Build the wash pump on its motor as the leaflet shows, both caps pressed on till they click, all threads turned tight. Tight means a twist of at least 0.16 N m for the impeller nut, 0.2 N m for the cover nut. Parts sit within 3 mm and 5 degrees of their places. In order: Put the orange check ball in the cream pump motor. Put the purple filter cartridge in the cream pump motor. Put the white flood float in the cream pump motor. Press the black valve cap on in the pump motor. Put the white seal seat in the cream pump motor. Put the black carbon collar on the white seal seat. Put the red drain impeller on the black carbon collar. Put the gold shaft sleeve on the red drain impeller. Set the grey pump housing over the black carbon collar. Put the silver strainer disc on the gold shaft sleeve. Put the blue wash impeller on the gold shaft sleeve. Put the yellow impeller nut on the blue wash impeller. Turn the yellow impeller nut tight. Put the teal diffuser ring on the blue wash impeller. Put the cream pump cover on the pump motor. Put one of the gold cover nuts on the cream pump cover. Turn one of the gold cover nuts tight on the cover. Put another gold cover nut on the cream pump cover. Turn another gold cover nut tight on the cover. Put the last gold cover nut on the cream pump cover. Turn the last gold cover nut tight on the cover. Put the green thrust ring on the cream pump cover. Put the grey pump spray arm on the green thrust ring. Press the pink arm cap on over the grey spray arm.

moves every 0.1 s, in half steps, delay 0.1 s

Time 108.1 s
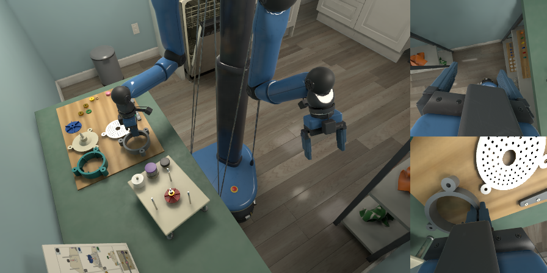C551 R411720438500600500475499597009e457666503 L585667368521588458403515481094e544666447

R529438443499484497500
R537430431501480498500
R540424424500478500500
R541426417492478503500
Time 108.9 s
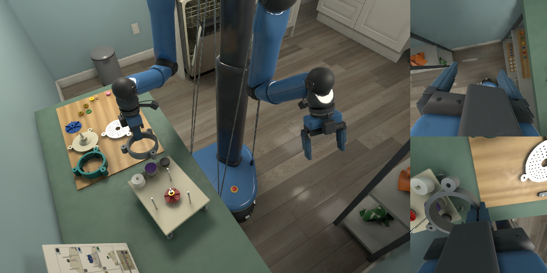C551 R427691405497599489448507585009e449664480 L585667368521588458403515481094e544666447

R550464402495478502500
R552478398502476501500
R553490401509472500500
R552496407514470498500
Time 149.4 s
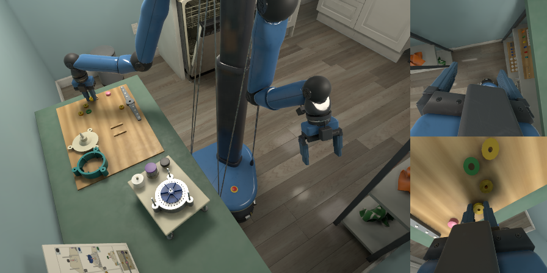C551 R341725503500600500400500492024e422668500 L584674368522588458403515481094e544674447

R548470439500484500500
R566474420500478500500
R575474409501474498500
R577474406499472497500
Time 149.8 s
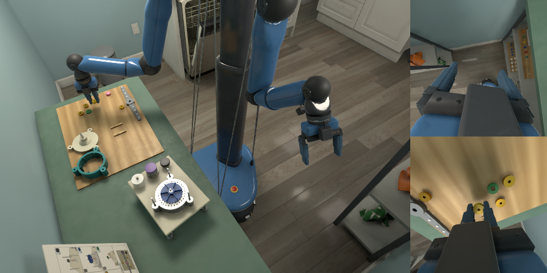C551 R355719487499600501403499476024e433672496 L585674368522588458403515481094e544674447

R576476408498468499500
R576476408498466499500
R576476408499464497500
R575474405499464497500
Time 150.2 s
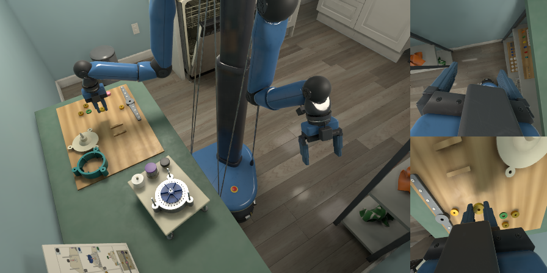C551 R373713464500600501414500449024e444673495 L585674368522588458403515481094e544674447

R575474405498462499500
R575474405497460501500
R575476405496458505500
R576474403493458506500
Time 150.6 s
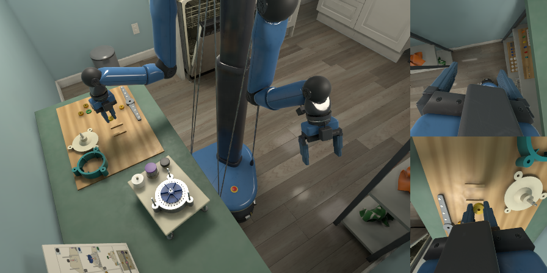C551 R388708445497600499430498428024e448674494 L585674368522588458403515481094e544674447

R576474403494458504500
R576474403494458504500
R574474402491458505500
R574474402492460503500
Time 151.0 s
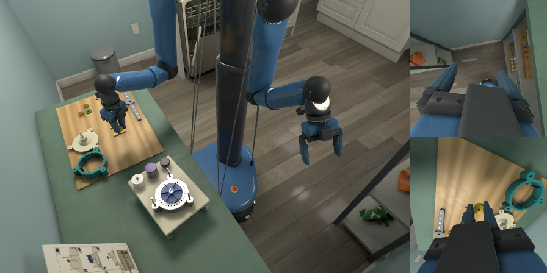C551 R404702424494600493457491410024e449673490 L585674368522588458403515481094e544674447

R576474403493460501500
R577474401493460501500
R577474401495460502500
R577474401495462502500
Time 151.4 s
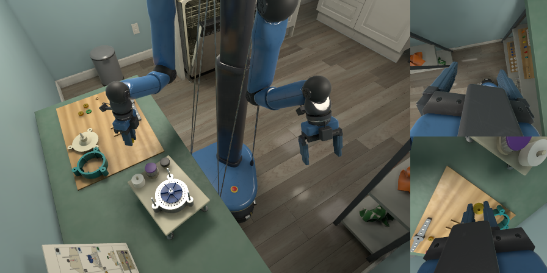C551 R421697403495599488486487402024e448672479 L585674368522588458403515481094e544674447

R576472403497464501500
R578472404500466500500
R578472404500466500500
R577474406503470499500
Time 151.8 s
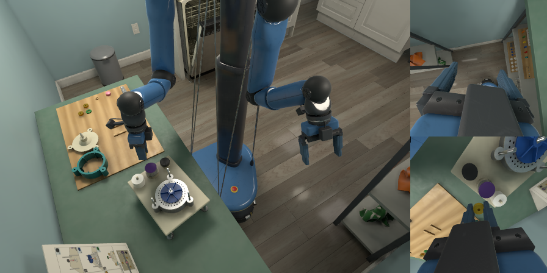C551 R440690380498599487515488402024e449666462 L585674368522588458403515481094e544674447

R576474408507472499500
R574480411511474501500
R569488418513476500500
R558506432513478500500
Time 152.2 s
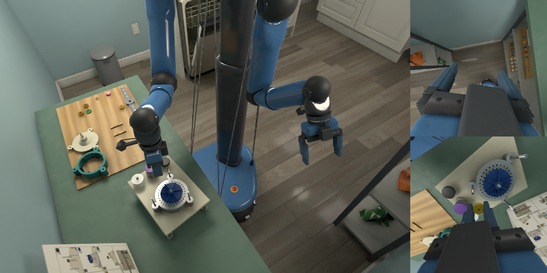C551 R454687363500600495531496405024e454654442 L585674368522588458403515481094e544674447

R544520448511480501500
R527524466504486500500
R513520482
R505512494498498499500
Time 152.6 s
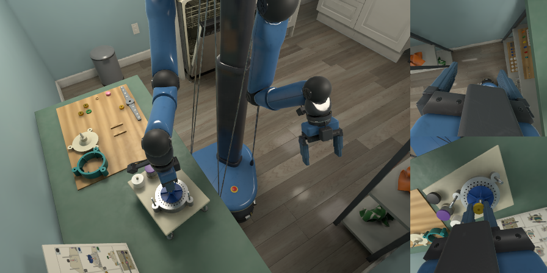C551 R461692355500600501541501409024e457646433 L585675368521588458403515481094e544674447

hold
hold
hold
hold
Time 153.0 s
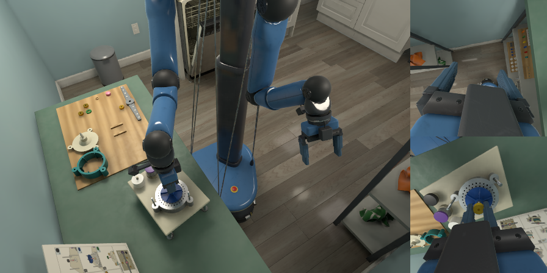C551 R462692355500600500542500409024e457647434 L585674368521588458403515481094e544674447

hold
hold
hold
R498502499
R498504499
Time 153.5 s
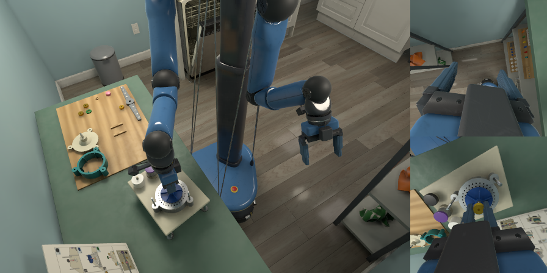C551 R461693355500600500542500409024e457646433 L585674368521588458403515481094e544674447

R498504499
R498504499
hold
R500500500
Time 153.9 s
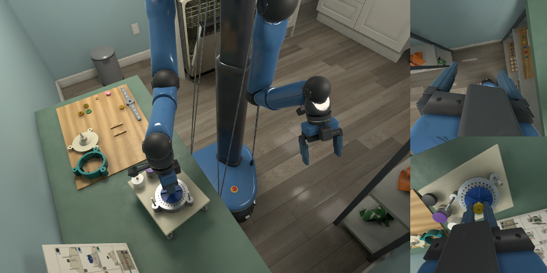C551 R461694354500600500542500409024e457646433 L585674368521588458403515481094e544674447

R500504500
R500508500
R500508500
R500508500
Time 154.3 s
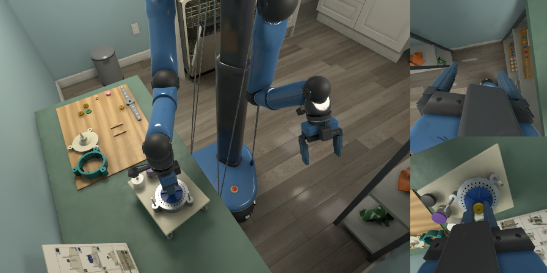C551 R461695354500600500542500409024e457646433 L585674368521588458403515481094e544674447

R499510502
R499510502
hold
hold
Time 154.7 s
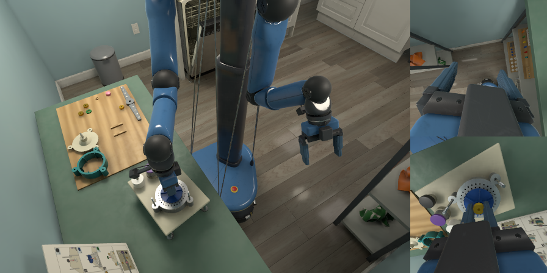C551 R461696354500600500542500409024e457647434 L585674368521588458403515481094e544674447

R498502499500548500500
R498502499500596500500
R498502499500614500500
R498502499500614500500
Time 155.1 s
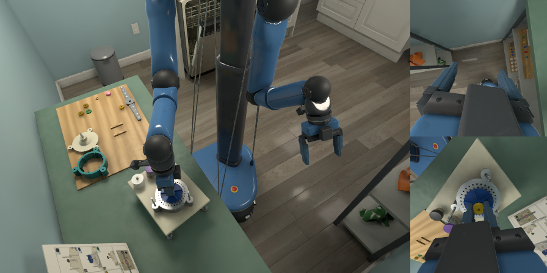C551 R461696354500600500486500401024e457647434 L585674368521588458403515481094e544674447

R498502499500614500500
R500502500500614500500
R500502500500614500500
R500502500501614498500
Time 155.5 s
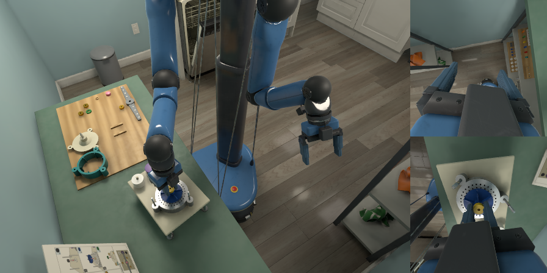C551 R461696354500600500415499447024e457647434 L585674368521588458403515481094e544674447

R498502499501614498500
R498502499500616500500
R498502499500616500500
R498502499500614500500
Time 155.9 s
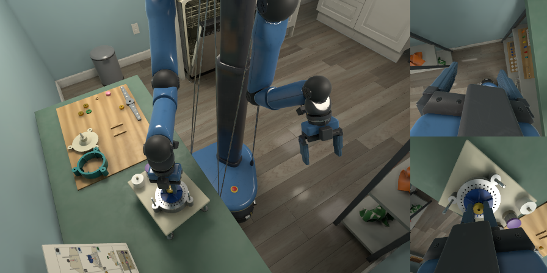C551 R461696354500600500405500531024e457647434 L585674368521588458403515481094e544674447

R498502499500612500500
R500502500500614500500
R498502499500614500500
R498502499500614500500
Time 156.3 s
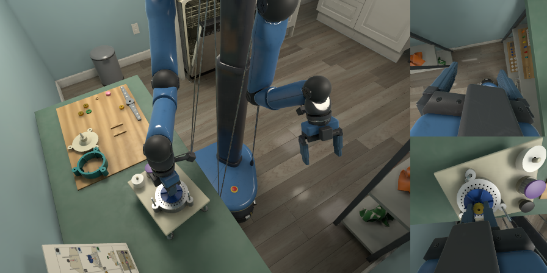C551 R461696354500600500462500592024e457647434 L585674368521588458403515481094e544674447

R498502499500614500500
R498502499500614500500
R498502499500614500500
R498502499500614500510
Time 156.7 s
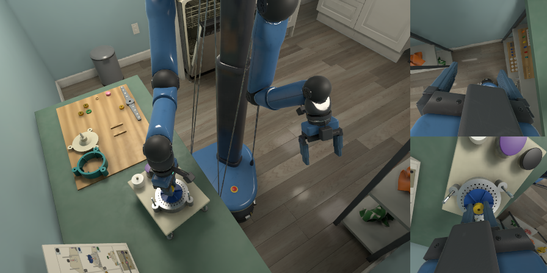C551 R461697354500600500546500589024e457647434 L585674368521588458403515481094e544674447

R498502499500612500509
R498502499500604500500
R500500500500566500500
R500498500
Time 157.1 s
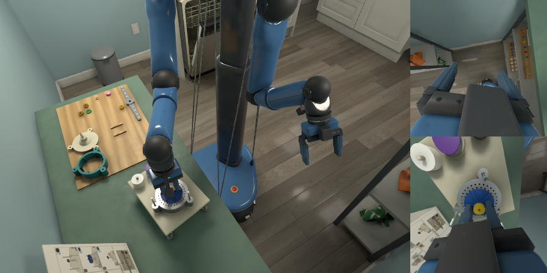C551 R461697354500600500593500536033e457647434 L585674368521588458403515481094e544674447

hold
R500500500500500500500
hold
hold
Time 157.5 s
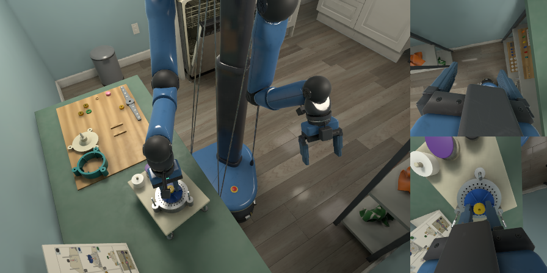C551 R461697354500600500593500536033e457647434 L585674368521588458403515481094e544674447

hold
R500498500500452500500
R502498501500404500500
R502500501500388500500
R499500502500386500500
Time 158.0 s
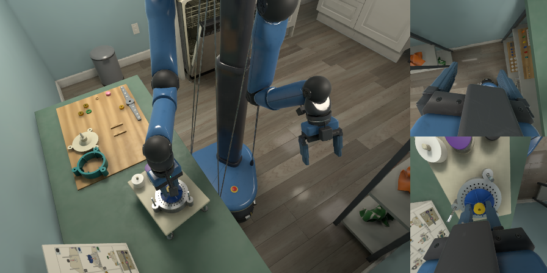C551 R461697354500600500567500574033e457647434 L585674368521588458403515481094e544674447

R499500502500386500500
R500500500500386500500
R500500500500386500500
R500500500500386500500
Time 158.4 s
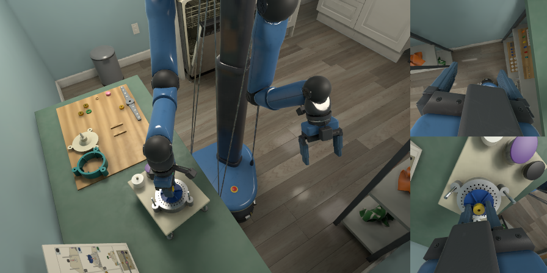C551 R461697354500600500486500599033e457647434 L585674368521588458403515481094e544674447

R500500500500388500500
R500500500500388500500
R500500500500386500500
R500500500500386500500
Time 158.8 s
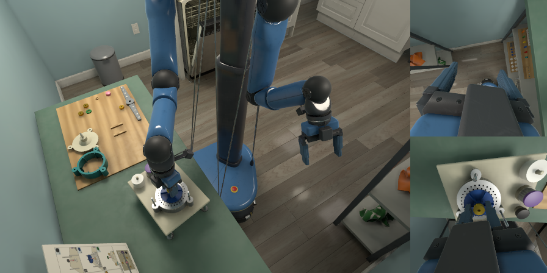C551 R461697354500600500416500554033e457647434 L585674368521588458403515481094e544674447

R500498500500386500500
R499498502500386500500
R499500502500388500500
R500500500500388500500
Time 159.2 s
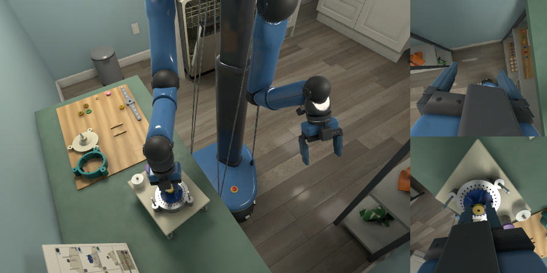C551 R461697354500600500404500471033e457647434 L585674368521588458403515481094e544674447

R500500500500386500500
R500500500500386500500
R502500501500386500500
R502500501500386500500
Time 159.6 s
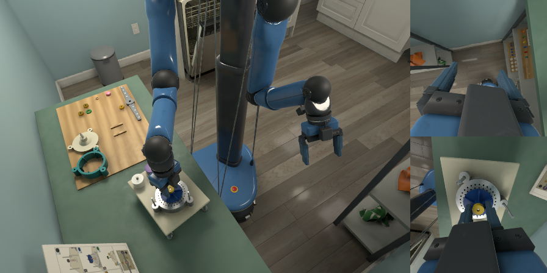C551 R461697354500600500471500404033e457647434 L585674368521588458403515481094e544674447

R500500500500386500500
R500500500500388500500
R500498500500388500500
R500498500500386500481
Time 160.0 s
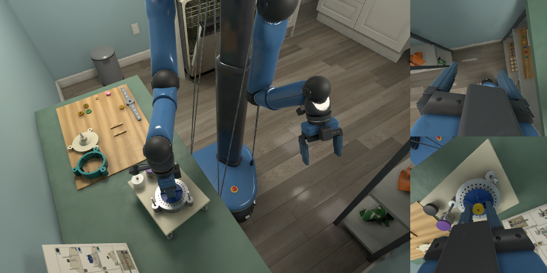C551 R461697354500600500544500410033e457646433 L585674368521588458403515481094e544674447

R500500500498386499500
R499500502498402499500
R499500502500482500500
R499500502500570500500
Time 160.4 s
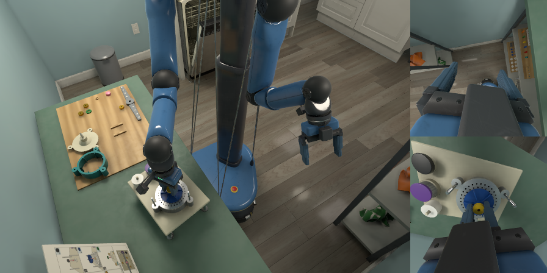C551 R461697354500600500593500462025e457647434 L585674368521588458403515481094e544674447

R500500500500608500500
R500500500500614500500
R500500500500612500500
R500500500500612500500
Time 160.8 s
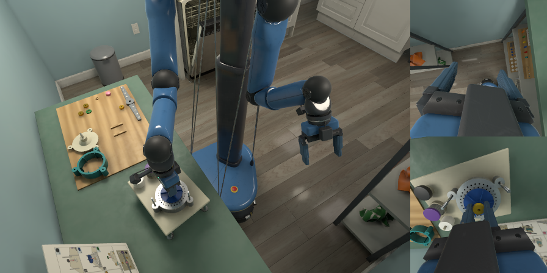C551 R461697354500600500538500408025e457647434 L585674368521588458403515481094e544674447

R500500500500614500500
R500500500500614500500
R501500498500614500500
R501500498500614500500
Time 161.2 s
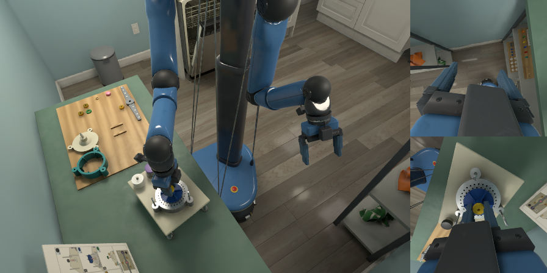C551 R461697355500600500455500411025e457647434 L585674368521588458403515481094e544674447

R501500498500614500500
R501500498500614500500
R501500498500614500500
R499498497500612500500
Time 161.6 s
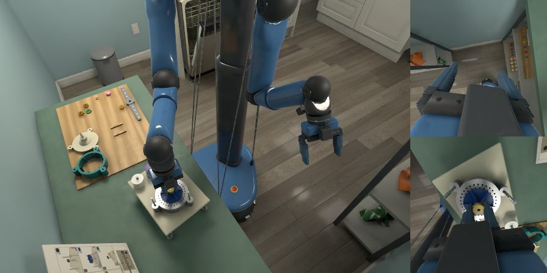C551 R461697355500600500403500477025e457647434 L585674368521588458403515481094e544674447

R499498497498614499500
R499498497498614499500
R499498497500614500500
R499498497500614500500
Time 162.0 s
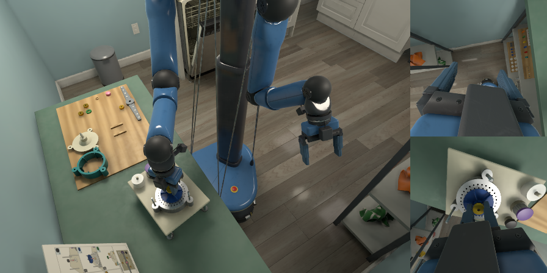C551 R461697355500600500420500559025e457647434 L585674368521588458403515481094e544674447

R499498497500614500500
R498498499499614502500
R498498499499614502500
R498498499500612500500
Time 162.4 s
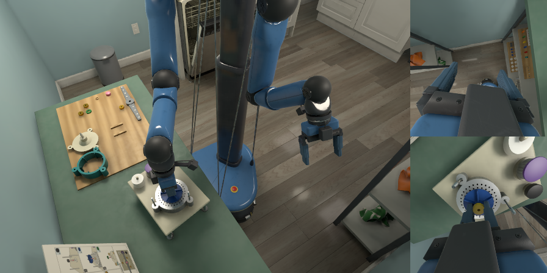C551 R461697354500600500494500600025e457647434 L585674368521588458403515481094e544674447

R498498499500612500500
R498498499500614500510
R498498499500614500507
R497498501500606500500
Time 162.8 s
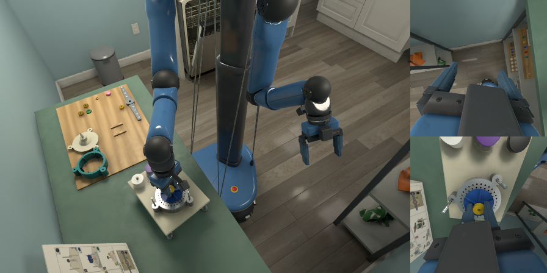C551 R461697354500600500572500570025e457647434 L585674368521588458403515481094e544674447

R497498501500566500500
hold
R502500501500504500500
hold
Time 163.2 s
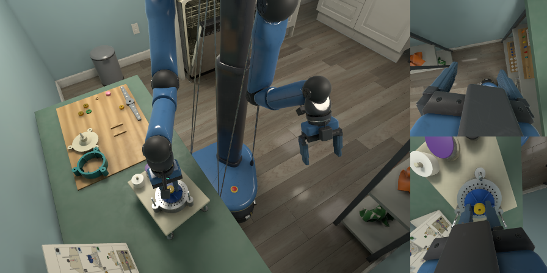C551 R461697354500600500593500536032e457647434 L585674368521588458403515481094e544674447

hold
hold
R500500500500450500500
R500500500500402500500
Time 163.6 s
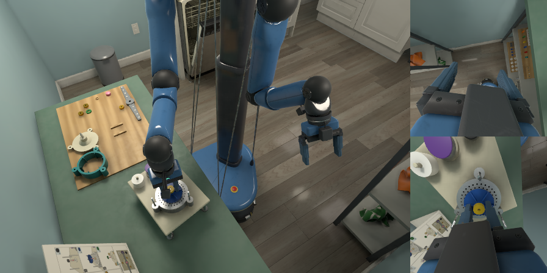C551 R461697354500600500587500549032e457647434 L585674368521588458403515481094e544674447

R500500500500388500500
R499500502500388500500
R500500500500386500500
R500500500500386500500
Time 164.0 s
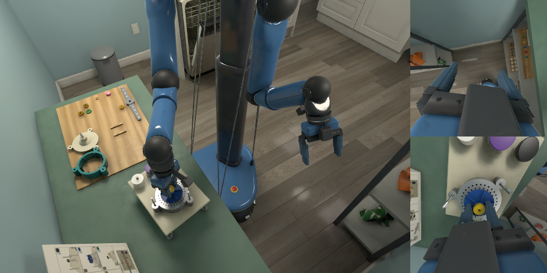C551 R461697354500600500519500598032e457647434 L585674368521588458403515481094e544674447

R500498500500386500500
R499498502500386500500
R500500500500386500500
R500500500500386500500
